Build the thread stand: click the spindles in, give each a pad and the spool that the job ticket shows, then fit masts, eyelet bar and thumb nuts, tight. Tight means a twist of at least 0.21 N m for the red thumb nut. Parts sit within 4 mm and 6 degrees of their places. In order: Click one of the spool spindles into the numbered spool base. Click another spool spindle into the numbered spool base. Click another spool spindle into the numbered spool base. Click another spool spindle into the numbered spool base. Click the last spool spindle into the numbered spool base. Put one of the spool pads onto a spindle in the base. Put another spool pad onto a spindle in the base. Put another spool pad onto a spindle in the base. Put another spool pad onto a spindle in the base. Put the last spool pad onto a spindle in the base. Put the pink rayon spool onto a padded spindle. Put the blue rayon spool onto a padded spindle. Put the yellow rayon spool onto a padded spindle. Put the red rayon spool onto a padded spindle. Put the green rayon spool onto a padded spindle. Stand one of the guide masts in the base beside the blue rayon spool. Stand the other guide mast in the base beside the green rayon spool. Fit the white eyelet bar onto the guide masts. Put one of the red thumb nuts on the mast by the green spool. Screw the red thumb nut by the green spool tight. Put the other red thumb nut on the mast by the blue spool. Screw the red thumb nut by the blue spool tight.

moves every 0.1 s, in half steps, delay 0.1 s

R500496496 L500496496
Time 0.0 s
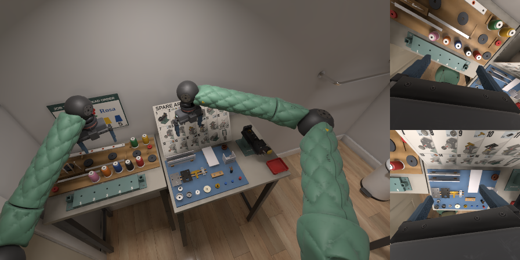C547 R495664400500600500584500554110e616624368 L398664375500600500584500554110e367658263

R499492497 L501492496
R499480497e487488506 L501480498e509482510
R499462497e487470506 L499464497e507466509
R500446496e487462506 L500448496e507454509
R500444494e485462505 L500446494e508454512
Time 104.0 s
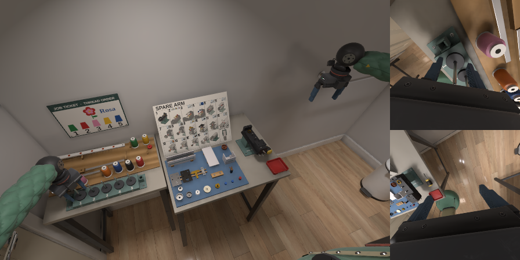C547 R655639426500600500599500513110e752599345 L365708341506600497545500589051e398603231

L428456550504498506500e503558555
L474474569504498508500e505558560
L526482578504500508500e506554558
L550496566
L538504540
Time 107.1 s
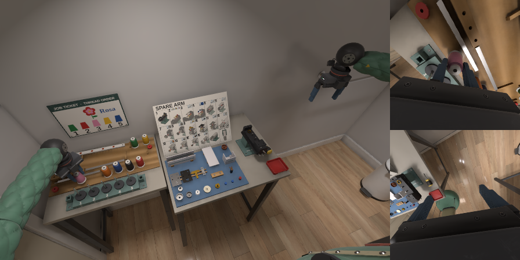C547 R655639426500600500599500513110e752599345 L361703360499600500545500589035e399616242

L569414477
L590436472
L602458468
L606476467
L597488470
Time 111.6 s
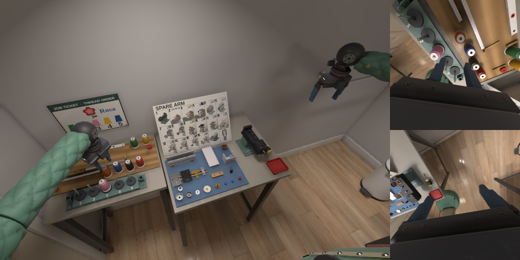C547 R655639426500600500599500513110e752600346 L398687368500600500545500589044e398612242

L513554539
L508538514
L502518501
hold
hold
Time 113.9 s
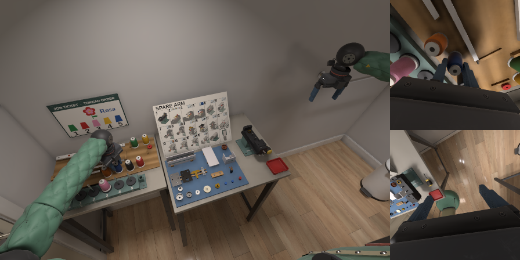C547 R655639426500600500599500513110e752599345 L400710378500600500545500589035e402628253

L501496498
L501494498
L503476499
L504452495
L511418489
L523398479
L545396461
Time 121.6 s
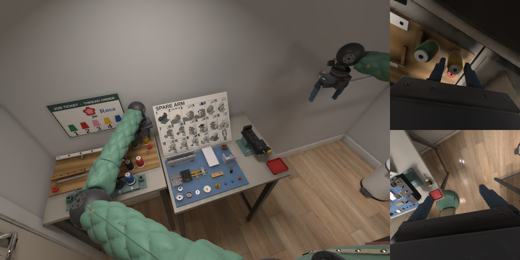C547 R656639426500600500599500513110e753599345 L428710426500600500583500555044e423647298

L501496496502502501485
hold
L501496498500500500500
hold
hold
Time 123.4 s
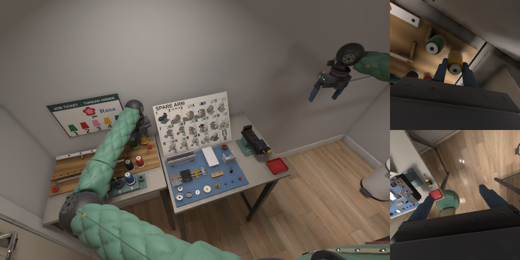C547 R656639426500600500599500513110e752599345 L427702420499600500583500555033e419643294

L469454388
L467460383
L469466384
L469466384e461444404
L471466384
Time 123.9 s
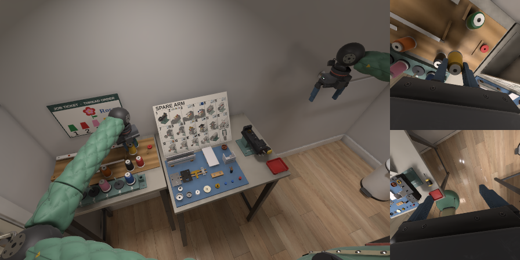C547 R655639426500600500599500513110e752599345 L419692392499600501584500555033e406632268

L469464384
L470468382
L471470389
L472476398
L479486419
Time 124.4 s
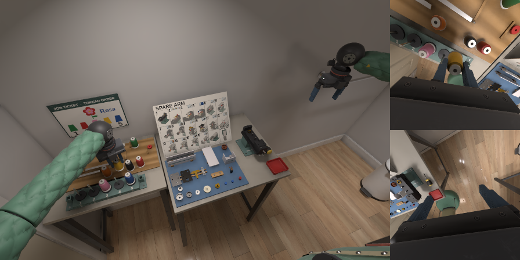C547 R656639426500600500599500513110e752599345 L411685363499600500584500555033e398611241

L488498446
L495502474
L499500491
hold
hold
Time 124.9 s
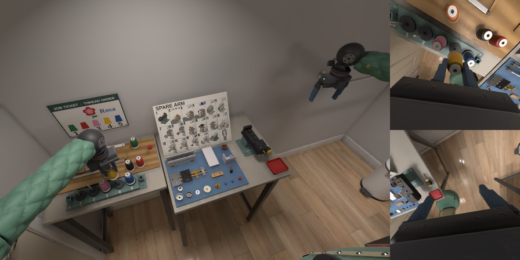C547 R656639426500600500599500513110e752599346 L408685354500600500584500555033e398600231

L501502498502500501500
L501508498
L501514498
L501516498
L503526499
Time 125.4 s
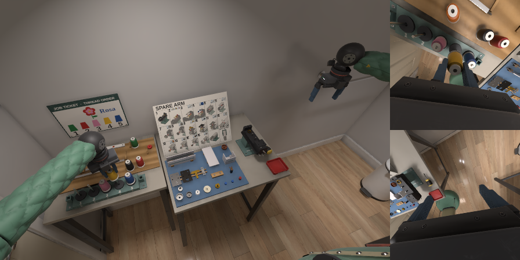C547 R656639426500600500599500513110e752599346 L408688354500600501584500555033e398600231

L503534499
L503546499
L503548499
L503546497
L501538496
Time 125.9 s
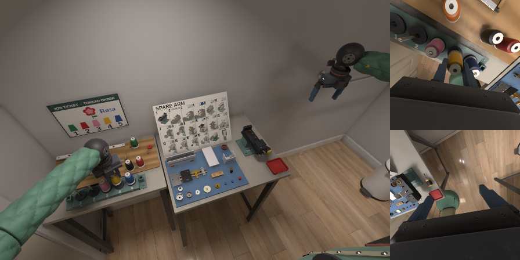C547 R655639426500600500599500513110e752599346 L408700354500600501584500555033e398605233

L503526497
L503514497
hold
hold
L503496499
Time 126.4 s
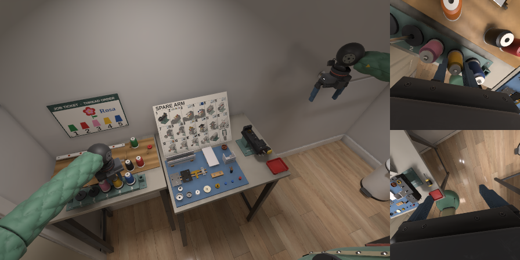C547 R656639426500600500599500513110e752599345 L408705354500600501584500555033e398607234

hold
hold
hold
L501496498500500500511
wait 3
L503496497
hold
hold
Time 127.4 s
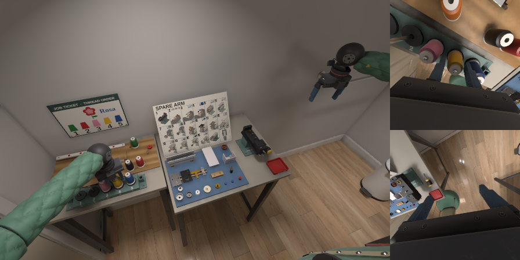C547 R656639426500600500599500513110e752599346 L408705354500600501584500555044e398607234

hold
L501478498
L503456499
L504424500
L515406501502496501500
L543410510502488501500
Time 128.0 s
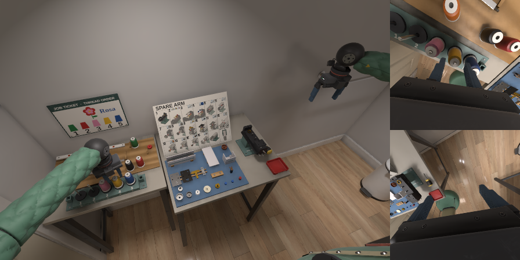C547 R655639426500600500599500513110e752599345 L409692355499600501583500556044e398602232

L576440520500480500500
L595484536498474499500
L594516550498470499500e509586578
L566538574498470499500
L535538594500472500500
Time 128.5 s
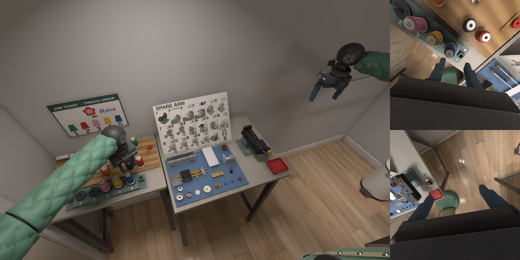C547 R656639426500600500599500513110e752599346 L429688366499600500569500573044e399615243

L509538600501476498500
L494534590500480500500
L489530564502486501500
L493524536
L496512516502498501500
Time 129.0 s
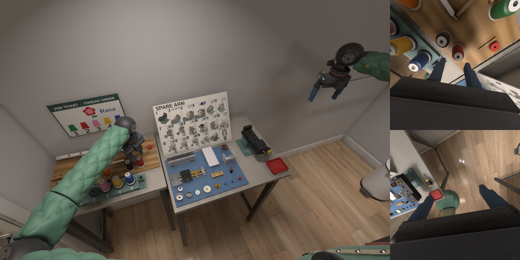C547 R655639427500600500599500513110e752599346 L428697385500600500557500582044e404630259

hold
hold
hold
L501514498
L500532500
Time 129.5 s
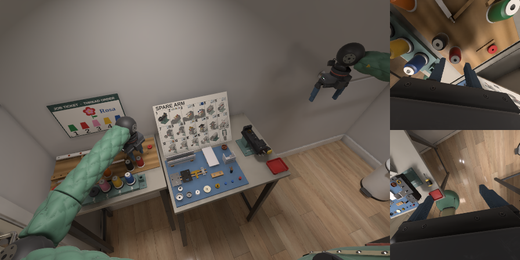C547 R656639426500600500599500513110e752599345 L428699386500600500556500583044e405632262

L501544498
L501544498
L503534497
L503520497
hold
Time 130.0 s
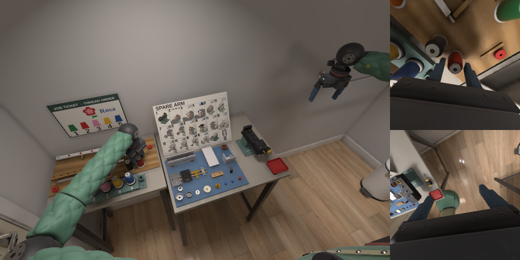C547 R655639426500600500599500513110e752599345 L428710386500600500556500583044e406636262

Le504506517
hold
L501496498500498500485
L503498499
hold
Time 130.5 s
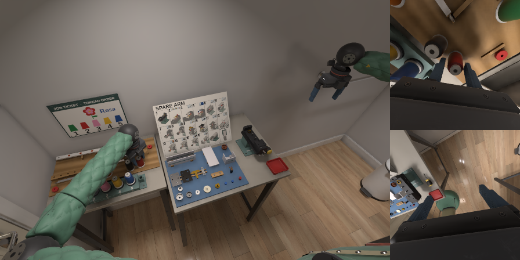C547 R656639426500600500599500513110e752599345 L428710386500600500556500583044e406635262

hold
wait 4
L501474498
L501448498
L501412496
L498392493
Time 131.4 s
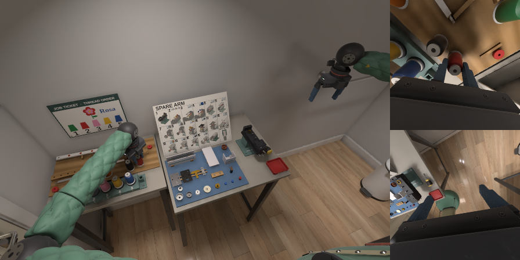C547 R655639426500600500599500513110e752599345 L427706387500600500556500583033e405634262

L480376480
L461386462
L436418442
L419454427
L404482415
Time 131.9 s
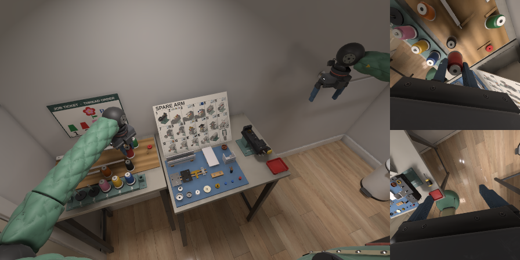C547 R656639426500600500599500513110e752599345 L420680380500600500556500583033e401622254

L405502413
L405510413
L408510416
L408512416
L416516423
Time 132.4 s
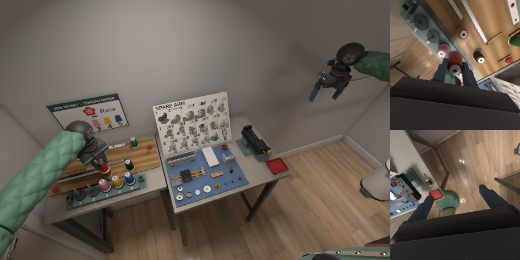C547 R655639426500600500599500513110e752599345 L395680358500600500556500583033e398602233

L435518439
L459518461
L482512480
hold
hold
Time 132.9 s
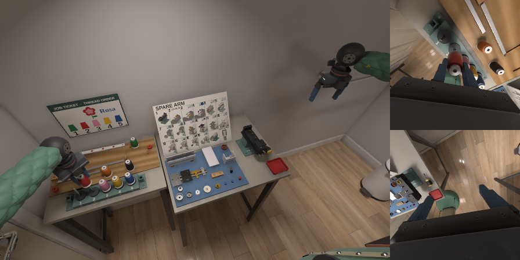C547 R656639426500600500599500513110e752600346 L380685345500600500556500583033e398592225

hold
hold
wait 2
L504496500
hold
hold
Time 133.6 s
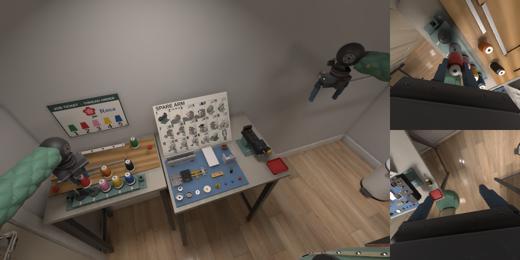C547 R655639426500600500599500513110e752599346 L381686346500600500556500583033e398592225

hold
L501500496
L501504498
L501510498
L501514498
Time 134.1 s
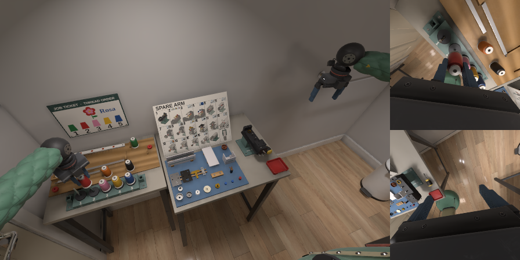C547 R656639426500600500599500513110e752599345 L381687346500600500556500583033e398593225

L501524496
L503534497
L503546497
L503550499
L503548499
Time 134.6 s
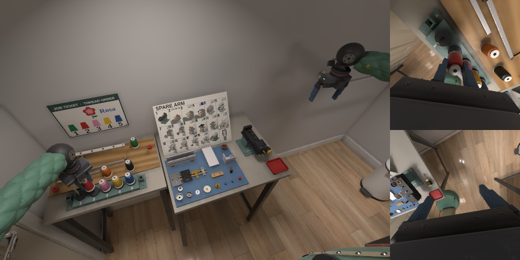C547 R656639426500600500599500513110e752599346 L381696345500600500556500583033e398595227

L503540497
L503526497
L503514497
hold
hold
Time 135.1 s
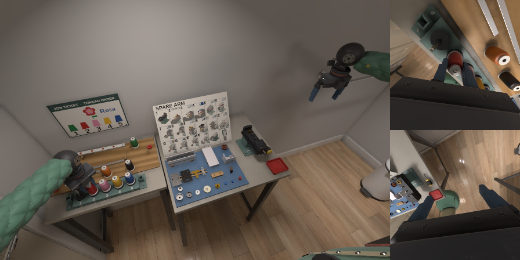C547 R656639426500600500599500513110e752599345 L381704345500600500556500583033e398600229

hold
L501496498502500501511
hold
hold
L503496499
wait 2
L503476499
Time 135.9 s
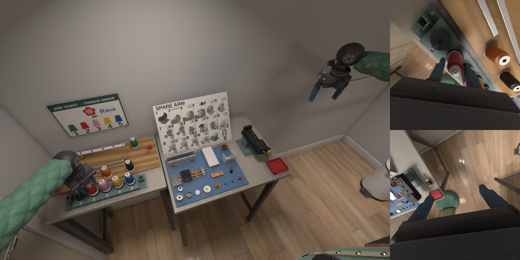C547 R656639426500600500599500513110e752599345 L381704345500600501556499583044e398599229

L503452499
L504418501
L510400508498502499500
L518396532500504500500
L531408559500508500500
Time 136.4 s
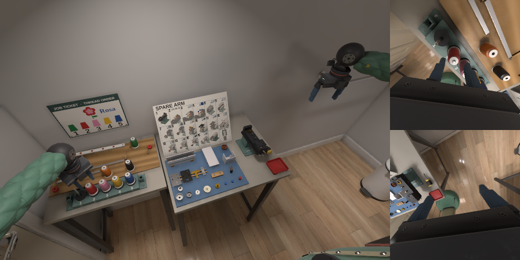C547 R656639426500600500599500513110e752599345 L381691346500600500556500583044e398594227

L545442585500510500500e499580572
L549472602500510500500
L555494610500510500500
L556506607499512502500
L559508610499512502500
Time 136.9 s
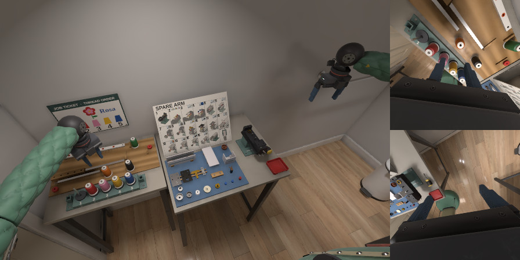C547 R655639427500600500599500513110e752599346 L392679371501600500563499578044e399615246

L558508607502512501500
L556510607502512501500
L554512606502512501500e541558624
L552524607499510502500
L546534605499510502500
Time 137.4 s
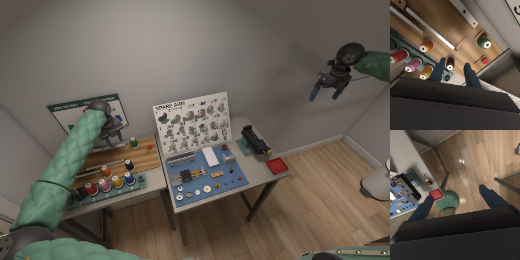C547 R656639426500600500599500513110e752599345 L405682396501600500570499571044e405629269

L538554591500510500500
L526564574502508501500
L512560547
L503544525
L500522506
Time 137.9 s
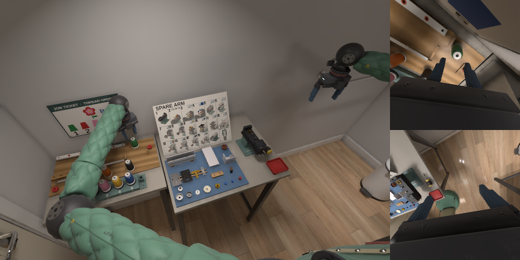C547 R655639427500600500599500513110e752599345 L413695419500600500575500566044e416639291

L501506498
hold
hold
hold
hold
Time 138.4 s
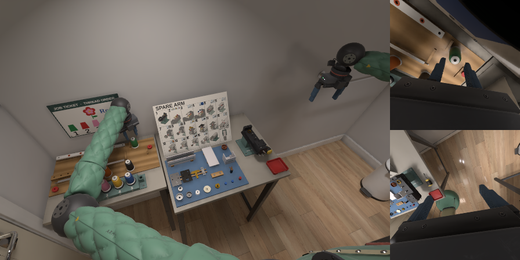C547 R656639426500600500599500513110e753599345 L413699420500600500575500566044e417640292

hold
L501496498
hold
hold
hold
L503512499500502500500
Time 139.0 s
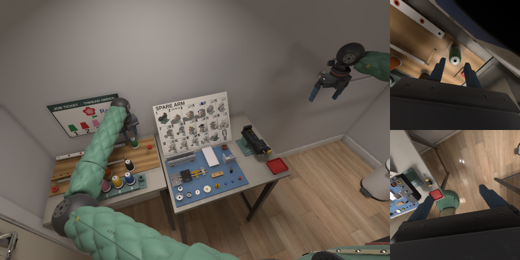C547 R656639426500600500599500513110e753599345 L413699420500600500575500566044e417640292

L503530499
L503542497
L501542496
L500534496
L501522498
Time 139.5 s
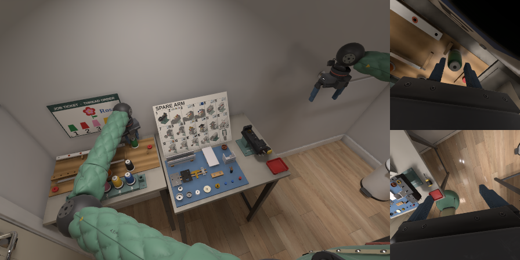C547 R656639426500600500599500513110e752599345 L413708420500600500576500565044e419643292

hold
hold
hold
L503496497500500500485
hold
hold
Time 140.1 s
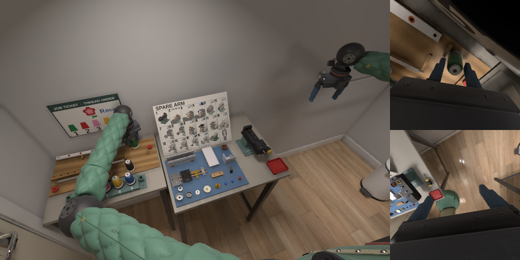C547 R656639426500600500599500513110e752599345 L413710420500600500576500565039e419645292

L501496498
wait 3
L501474498
L502448494e500482513
L500418477e485470494
L493408450e473466470
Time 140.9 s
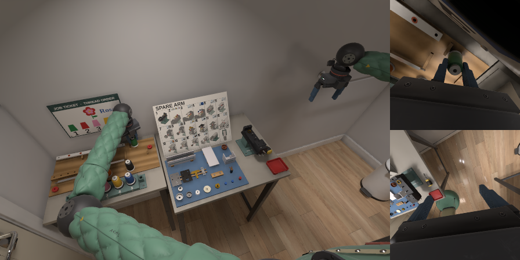C547 R655639426500600500599500513110e752599345 L413704419500600500576500565033e417641290

L473424419e464468442
L449452397e459466421
L433472383
L430480384
L429480383
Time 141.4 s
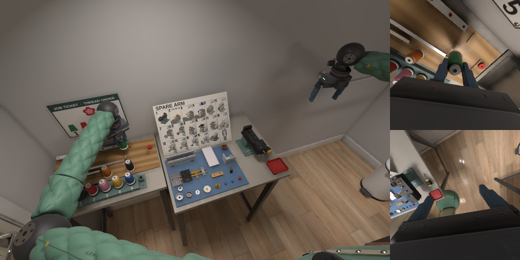C547 R656639426500600500599500513110e753599345 L404691400500600501576500565033e407632272

L429480383
L432480385
L430478384
L430478384
L432480387
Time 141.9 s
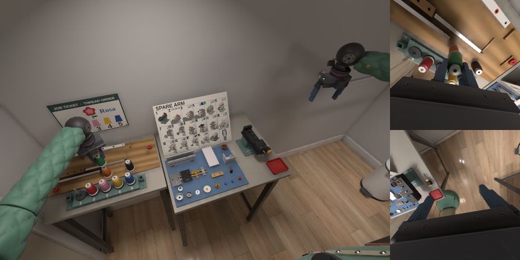C547 R656639426500600500599500513110e752599345 L385687370500600500576500565033e399614244

L432484387
L435488394
L452496418
L471504446
L486504474
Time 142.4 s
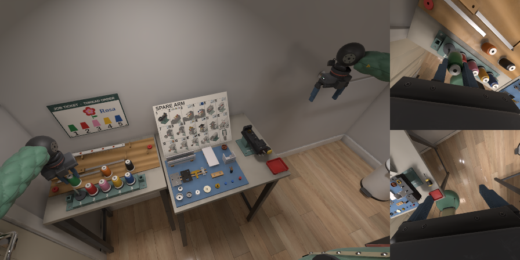C547 R656639426500600500599500513110e752599345 L369684344500600500576500565033e398592225

hold
hold
L503496497
hold
L501500496
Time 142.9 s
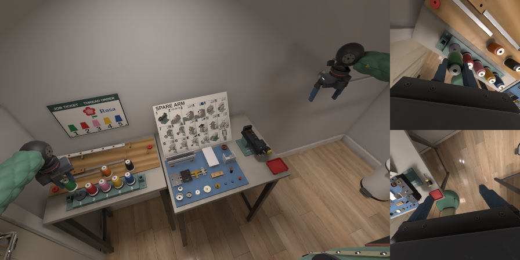C547 R655639426500600500599500513110e752599346 L367685341500600500576500565033e398590224

L501506496
L503512497
L503514499
L503524499
L503534499
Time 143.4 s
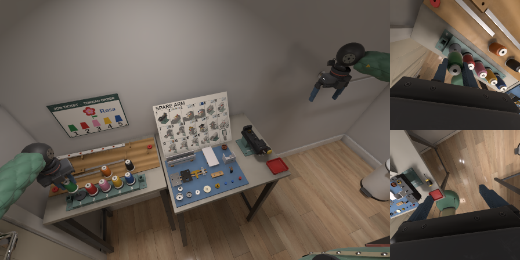C547 R655639426500600500599500513110e752599346 L367688341500600500576500565033e398591224

L503546497
L501550496
L501548496502500501500
L503540499
L503524499
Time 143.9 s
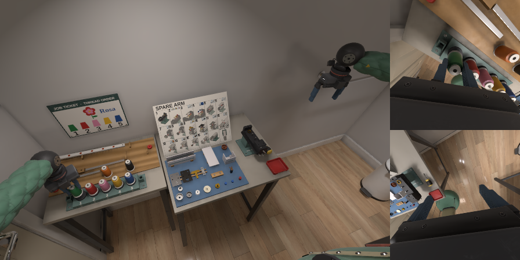C547 R655639426500600500599500513110e752599345 L367700341500600500576500565033e398596227

L503512499
hold
L503498497
hold
hold
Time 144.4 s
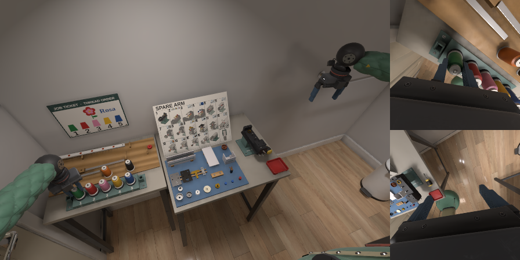C547 R656639426500600500599500513110e752599345 L367704341500600501576499565033e398597228

hold
L501496498500500500511
hold
hold
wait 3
L503476497
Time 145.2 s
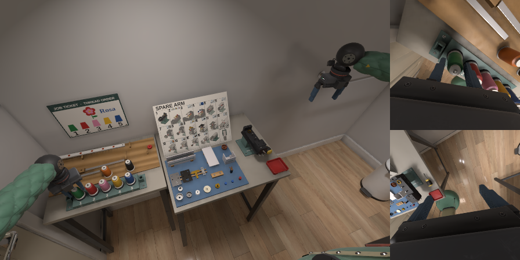C547 R655639426500600500599500513110e752599345 L367704341500600501576499565044e398598228

L503454499
L502420501499496502500
L507400511498488506478
L516404538497470514500
L524428567498452523500
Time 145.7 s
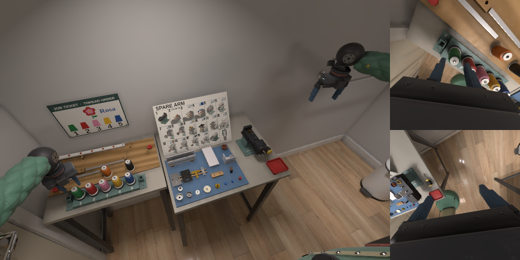C547 R655639426500600500599500513110e752599345 L367691342499600500573501568041e398592225

L531472589498440527500
L532508597501434530500e505616596
L532532596505434532500e512614605
L533536594508434535500
L533548587512434537500
